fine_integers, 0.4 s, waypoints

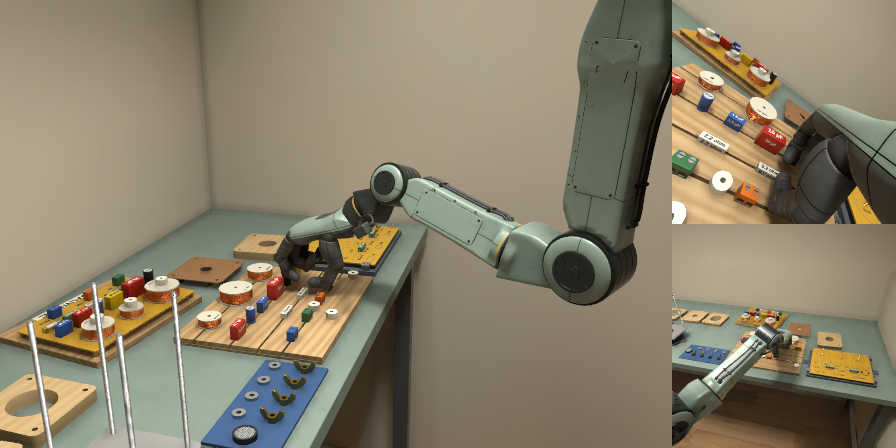R 576 -95 28, 21 1 -98, 98 2 21, 5, tips 22 38 129, 24 74 131, 8 52 90, -13 49 80. Camera 57 906 503, 39 -87 -30, -91 -41 -1
57639,-9501,2845,20947,21316,2297,543,2205,3836,12883,2372,7372,13081,831,5207,8961,-1340,4858,7969

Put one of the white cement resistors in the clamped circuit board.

57648,-9483,1249,20937,21306,2299,503,2214,3819,12883,2347,7279,13064,829,5215,8980,-1340,4857,7979
